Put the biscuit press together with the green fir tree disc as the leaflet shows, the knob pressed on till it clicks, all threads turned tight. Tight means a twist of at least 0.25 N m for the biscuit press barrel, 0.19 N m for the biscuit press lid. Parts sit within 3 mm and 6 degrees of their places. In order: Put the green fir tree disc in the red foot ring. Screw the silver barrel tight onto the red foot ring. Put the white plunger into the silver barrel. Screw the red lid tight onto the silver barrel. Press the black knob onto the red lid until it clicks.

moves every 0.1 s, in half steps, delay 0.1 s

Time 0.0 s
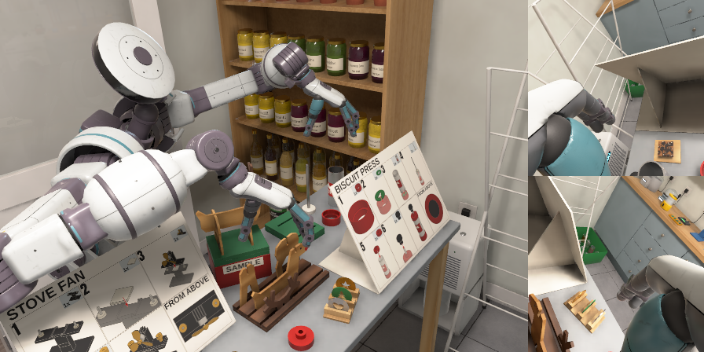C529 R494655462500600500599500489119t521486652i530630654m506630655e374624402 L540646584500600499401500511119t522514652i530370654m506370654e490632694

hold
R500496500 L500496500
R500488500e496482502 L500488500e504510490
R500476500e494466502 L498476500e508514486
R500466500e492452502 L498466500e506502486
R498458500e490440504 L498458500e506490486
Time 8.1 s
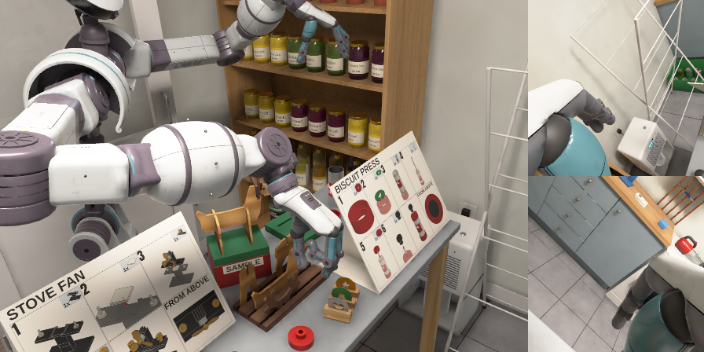C529 R516657435489598484579499439017t522530653i523582655m509554593e407583393 L538595616501600499401500485119t522514652i530370654m506370654e456601693

R515518518486522506500t501512497i502489497m500500498e553664522
R515518518490520506500t500502500i500501500m499500500e551622528
R517514518492520504500i500502500e547588529
R515512518494520504500m500500501
R512508516496520502500
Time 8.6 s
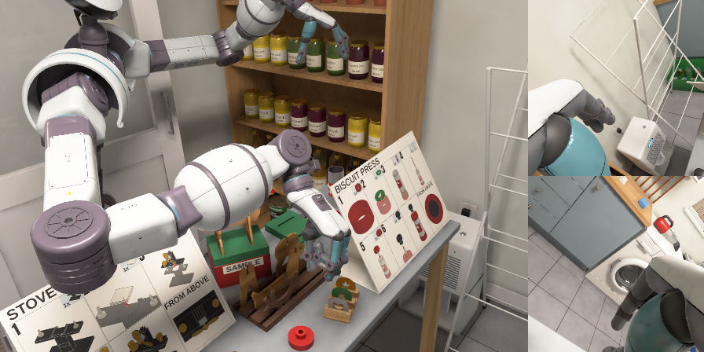C529 R519661439482596480566497425012t522535653i523581654m508554593e419613400 L538594616501600499401501485119t522514652i530370654m506370654e455600693

R508512514496518502500
R510512514496518502500e539530523
R512512514496520504500e547494517
R512510514498518504500e544466509
R510506510500516502500e534454503
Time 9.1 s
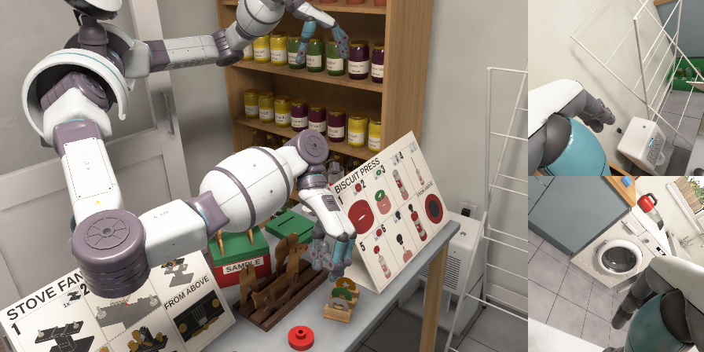C529 R522664443476595482551496414013t522534653i523582654m509555593e430616405 L538595615501600499401501485119t522514652i530370654m506370654e456600693

R506508508500516500500e530456503
R506508508500514500500e530458505
R506508508500516502500e532458507
R508508510500518502500e534458511
R510510512500518500500e534462513
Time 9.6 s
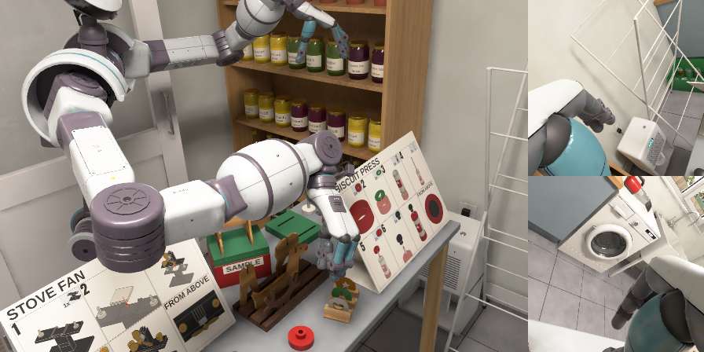C529 R523666445473595485539496408013t522534653i523582654m509555593e437607406 L538594615501600499401501485119t522514652i530370654m506370654e456600693

R512508512500518500500e536464515
R512512514500524502500e543464521
R517514518500530502500e551462528
R519514519500534500500e553464532
R517518520500536502500e553472534
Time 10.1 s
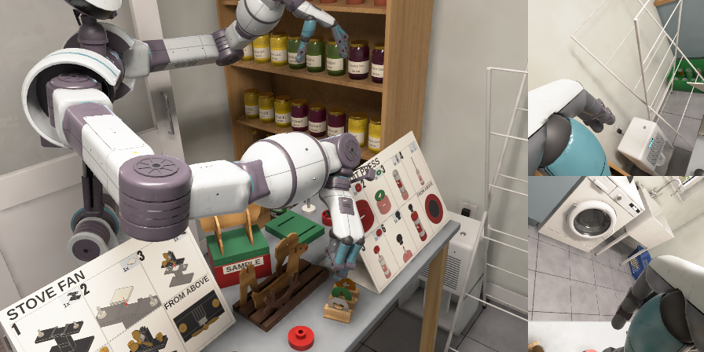C529 R527669449470595491517496402013t522534653i523582654m509555593e449596412 L538594615501600499401501485119t522514652i530370654m506370654e455600693

R523522525500546502500e563476546
R531528533500558502500e574480560
R535536539498566504500e576484570
R533542539498566504500e572486572
R523544527500548502500e552488554
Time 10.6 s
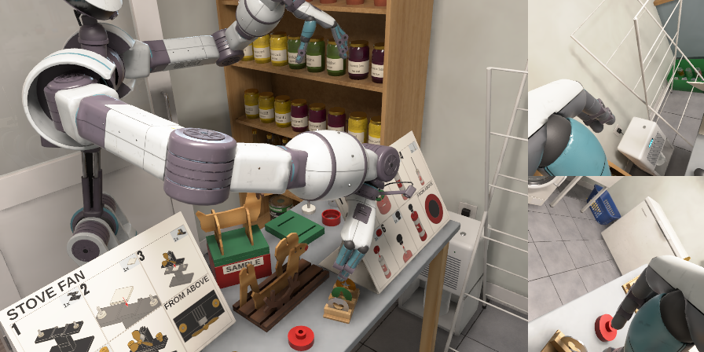C529 R534678459467594507466495406013t522534653i523582654m509555593e466590425 L538595615501600500401501485119t522514652i530370654m506370654e456601693

R512546514500524500500e531494535
R502532504e515500518
R500512500e504500506
hold
R498502500500500500500
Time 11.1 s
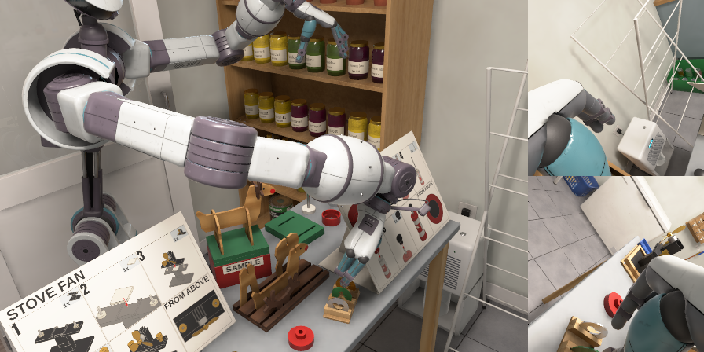C529 R536685462468594513451495413013t522534653i523582654m509555593e474589434 L538594615501600499401501485119t522514652i530370654m506370654e456600693

Rt500501500
R496512504500502500500t500505500i500497500
R492528508
R488540508500502500500
R492538506t500502500i500497500
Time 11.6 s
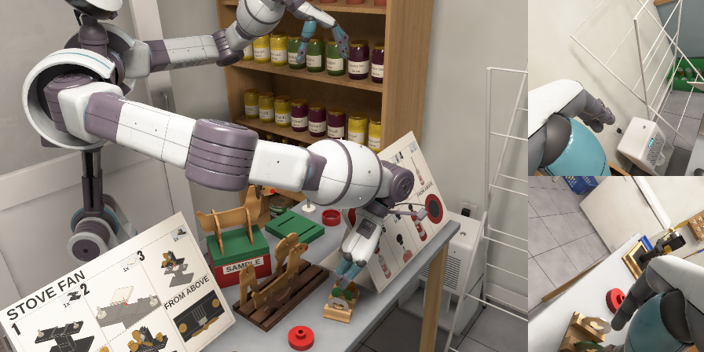C529 R535690463468594513450495414008t522538653i523580654m509555593e475590435 L538595616501600499401501485119t522514652i530370654m506370654e455600693

R496534504500502500500t500505499i500496499m500500499
R498532502t500499500i500501500m499500500
R500522500t499500500i500499500
Rt500507498i501494498m500500499
Rt502518495i503483495m501499496
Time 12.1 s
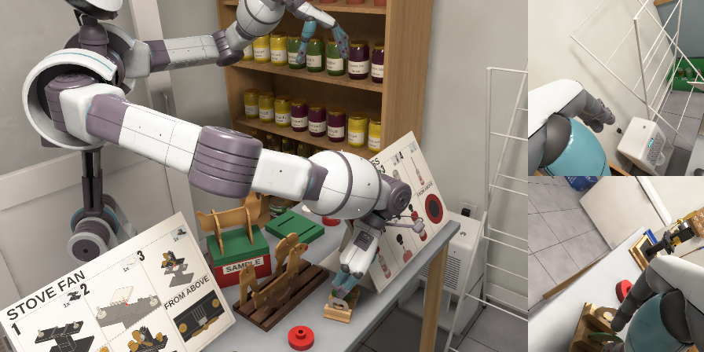C529 R534698464468594513449495414004t521541653i524576654m508555592e476595437 L538595616501600499401501485119t522514652i530370654m506370654e456600693

Rt500499501i500501501m500500501
Rt500497501i499504502m500500501
Rt500499500i500502500m500500499
Rt501511497i501490497m500500496
Rt499497501i499503501m500500501
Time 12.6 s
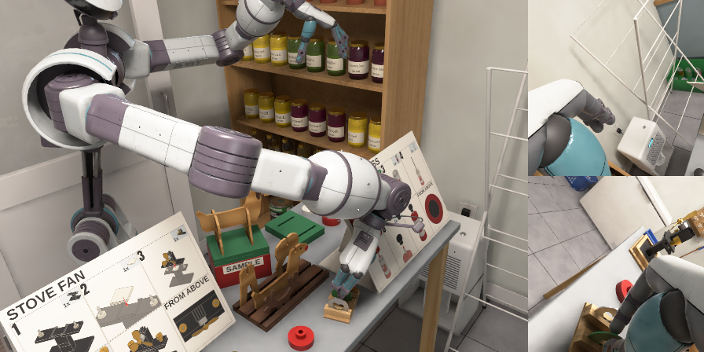C529 R534698464468594513449495414000t522548651i525570652m509554590e476595437 L538595616501600499401501485119t522514652i530370654m506370654e455600693

Rt499498502i499503502
Rt499497501i499505501m500500503
Rt501507498i501494498m500500497
Rt500500501i500502501m500500501
Rt500501501i500500501m500500501
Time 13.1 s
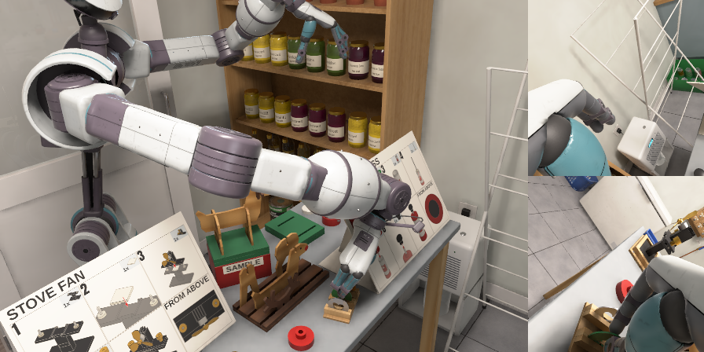C529 R534698464468594513449495414000t522549652i525571653m509554590e476595436 L538594616501600499401501485119t522514652i530370654m506370654e455600693

Rt500495502i500501502
Rt500497500i500496500
Ri500496500
Ri501495500
Ri501496500
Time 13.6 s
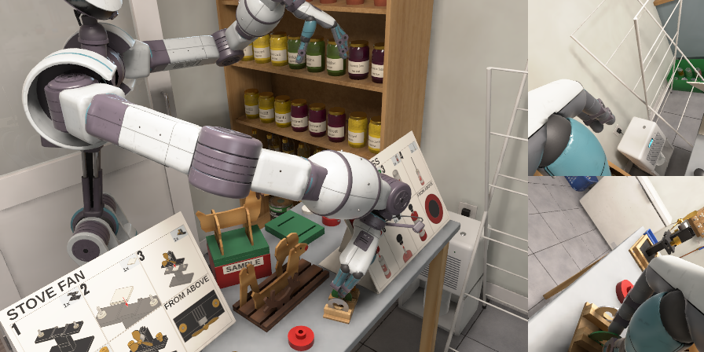C529 R534698463468594513449495414000t521544653i524569655m508554593e476595436 L538594616501600499401501485119t522514652i530370654m506370654e456600693

Ri501495500
Rt500506499i500495498m500500499
Rt500501500i500499500m500500501
R500484500
R500464500t501503499i501495499m500500499
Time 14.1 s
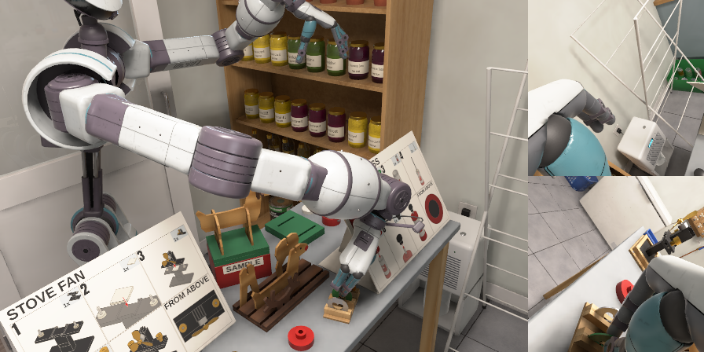C529 R534696463468594513449495414000t521545653i525567655m508554593e476594436 L538595615501600499401501485119t522514652i530370654m506370654e456601693

R500434500t501509497i502489496m500499496
R500410500t501513496i502485495e488446484
R500398500506488498500i502487495m500500496e485426482
R500398502510474498500m500500496e475430475
R498396500512462498500t502513496m500500496e467444467
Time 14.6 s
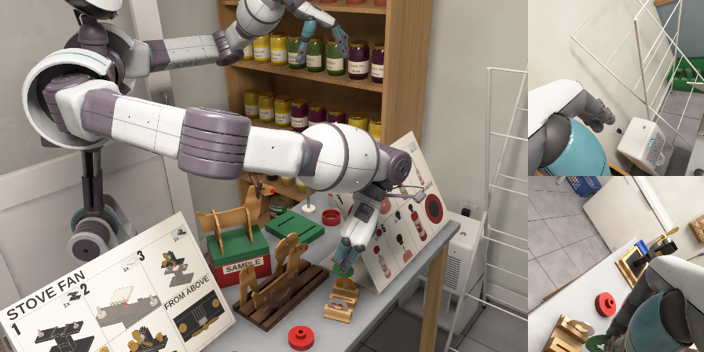C529 R534673464469594514457499410000t521547653i525563654m509554588e471580431 L538594616501600499401501485119t522514652i530370654m506370654e455600693

R500386500516450496500m500500496e455448457
R502378502520440493500m500500496e445448454
R500378510522436495500
R501384522524434497500m500500496
R505400542524434501500
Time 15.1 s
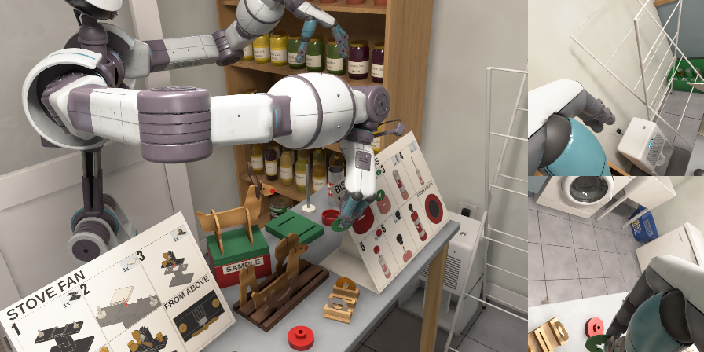C529 R534644465467593513505516401000t521547653i525564655m509554583e460569421 L538594615501600499401501485119t522514652i530370654m506370654e455600693

R510418566522434505500
R513442590522432509500m500501498e513470518
R513464610520434513500
R514480622518440515500
R514496630516444516500
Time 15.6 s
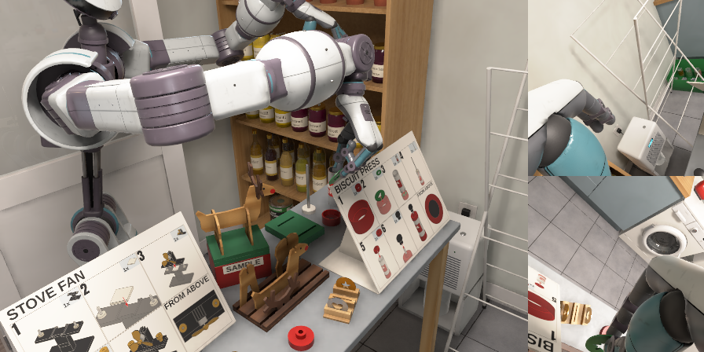C529 R536626490451587505562538432000t521547653i525564655m509555579e463561426 L538595615501600499401501485119t522514652i530370654m506370654e455600693

R514502630515446518500e562492568
R512504632515446518500e562490576
R512504632517446518500e560494580
R510506632517446518500
R510512632515446518500
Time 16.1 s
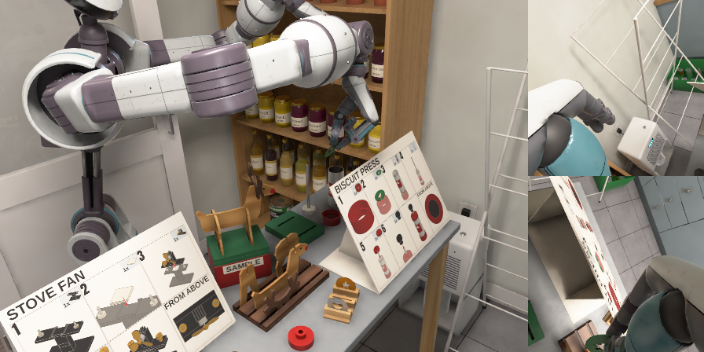C529 R539626521440579488578555471000t521547653i525564655m509555579e477559443 L538594615501600500401501485119t522514652i530370654m506370654e456600693

R510520630514448516500
R510540624514450516500e553526592
R507566608512456516500e547536587
R507592586510466512500e538552571
R504608560508478508500e528566549
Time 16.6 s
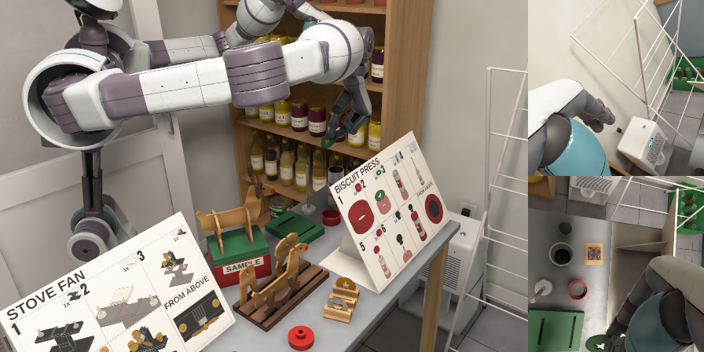C529 R541639555439572466571568517000t521547653i525564655m509555579e494568472 L538595616501600499401501485119t522514652i530370654m506370654e456601693

R501622532506488504500e517578527
R500630512
R500632502502500500500
R498632500
R498628500
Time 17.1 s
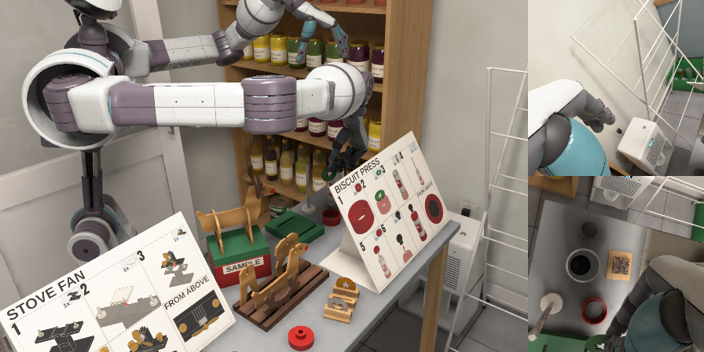C529 R541672559440571464568570523000t521547653i525564655m509555579e497587478 L538595615501600500401501485119t522514652i530370654m506370654e455600693

R498614498
R498590498
R498560498
R500528498
hold
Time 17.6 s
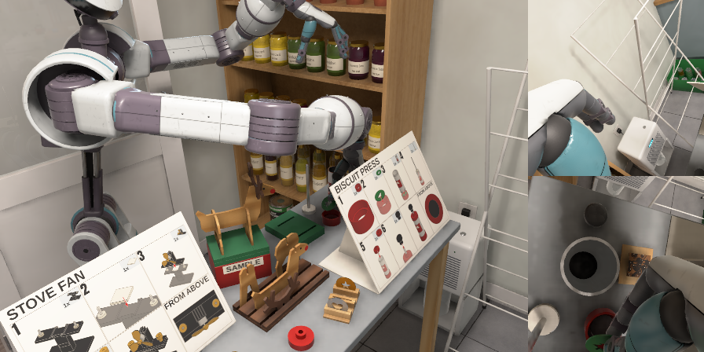C529 R541692559439571464568569523000t521547653i525564655m509555579e497597481 L538594616501600499401501485119t522514652i530370654m506370654e455600693

R498502500
hold
R500502500
hold
R502500500
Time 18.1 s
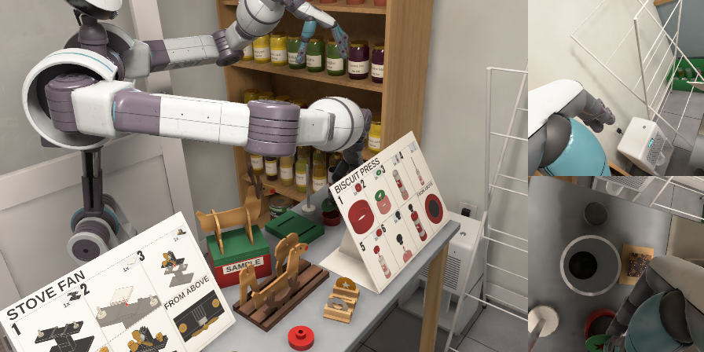C529 R541693559440572465569569523000t521547653i525564655m509555579e497598480 L538595616501600499401501485119t522514652i530370654m506370654e455600693

hold
hold
R502512498496502488500
R502522496493504480500t502509497i501491497m500501500
R500524496496502484500t502507498i501493498e500494496
R498518498t502506498i501494498e500498500
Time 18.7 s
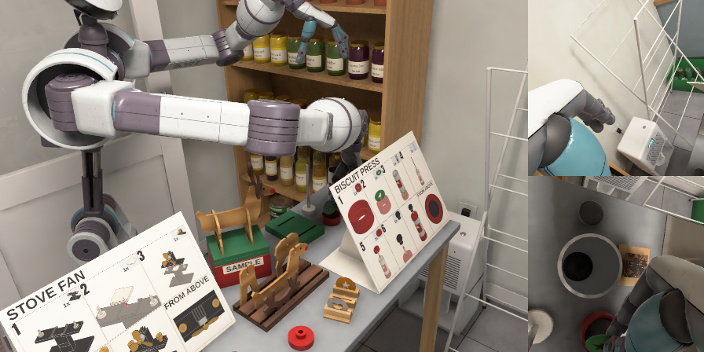C529 R542695559445575464574564520000t521547653i525564655m509555579e497597480 L538595616501600499401501485119t522514652i530370654m506370654e455600693

R498514498t502505499i501495499e500502500
R496512496t502504499i501496499m500500501
R496510496t501504499m500500502
R498508498t501503499i500497499
R500508500m500499503
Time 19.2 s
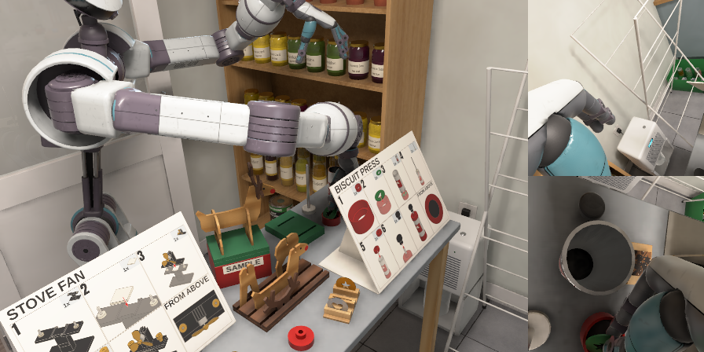C529 R541699558447576463576562520000t522546653i525564655m509556580e497598480 L538595616501600499401501485119t522514652i530370654m506370654e455600693

R500510500
Ri500499500m500499503
hold
hold
Rm500500501
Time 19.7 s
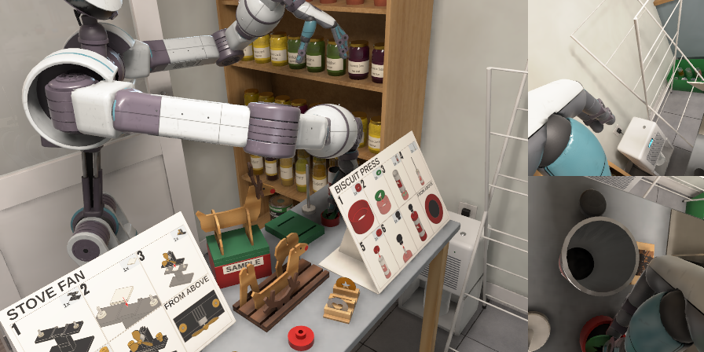C529 R541701558447576463576562520000t521546653i525564655m508554584e497599480 L538595616501600499401501485119t522514652i530370654m506370654e455600693

hold
hold
R498500502m500500501
hold
hold
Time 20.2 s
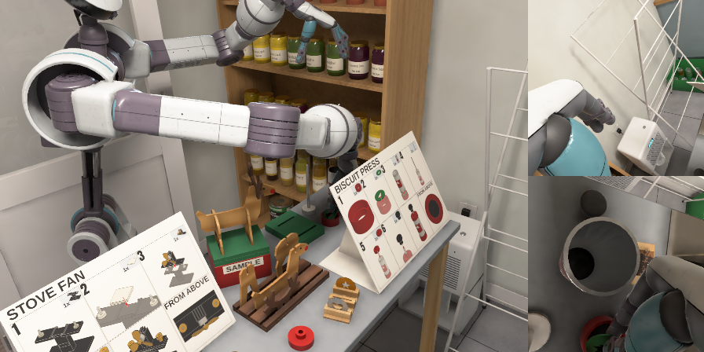C529 R541701558447576463576562520000t521546653i525565655m508554585e497599480 L538595615501600499401501485119t522514652i530370654m506370654e455600693

hold
Rt501499500i500501501
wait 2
Rt501499500i500501501
hold
Rt501499500
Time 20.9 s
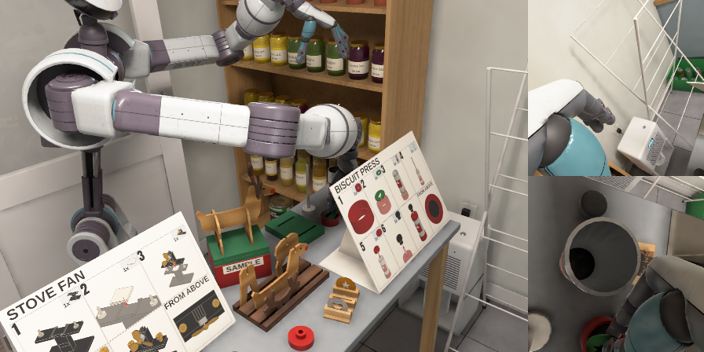C529 R541701558447576463576562520000t522544653i525566655m508554585e497599480 L538595616501600499401501485119t522514652i530370654m506370654e455600693

Rt500498500
Rt499498500
Rt499498500i500501500
Rt499497500
hold
Rt499497500i500502501
Rt499497500i500503501
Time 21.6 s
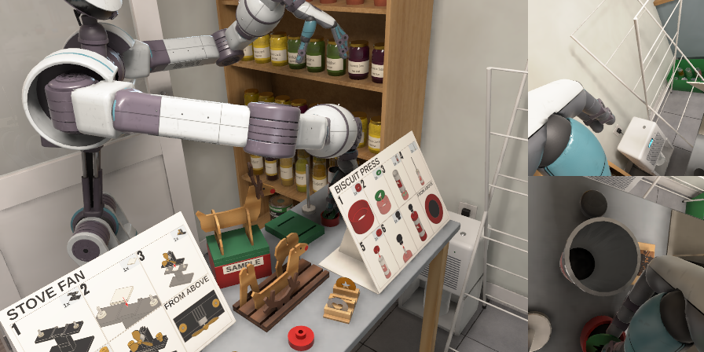C529 R541701558447576463576562520000t522540653i525566655m508554585e497599480 L538595616501600499401501485119t522514652i530370654m506370654e455600693

R504496502
R510492506i501501500
R514490508i500501500
R514490510i500501500
R512488508i500501500
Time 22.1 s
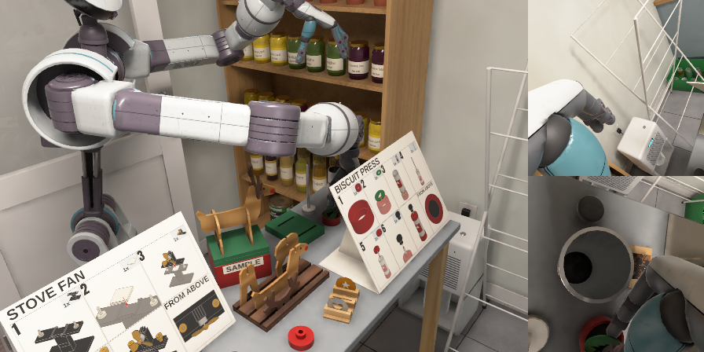C529 R543699559447576463576562520003t521538653i526568655m508554585e498598482 L538595615501600499401501485119t522514652i530370654m506370654e456600693

R512482508i500501500
R516466508i500501500
R520448509i500501500
R522438513i500501500
R518442513i500501500
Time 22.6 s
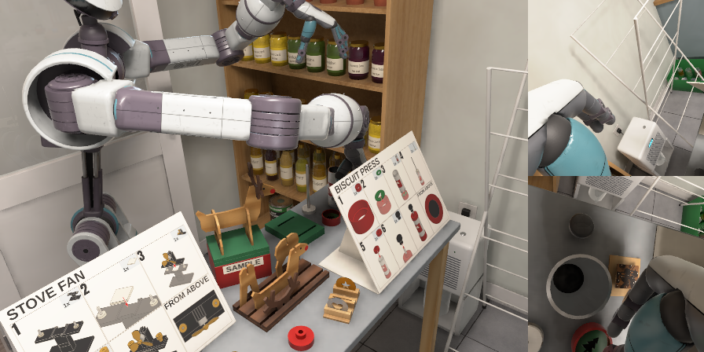C529 R548690561447576463576562520004t521538653i526569655m508554585e498593484 L538594615501600499401501485119t522514652i530370654m506370654e456600693

R514456512
R512470506i500501500
R506484502i500501500
hold
R500500500i500501500
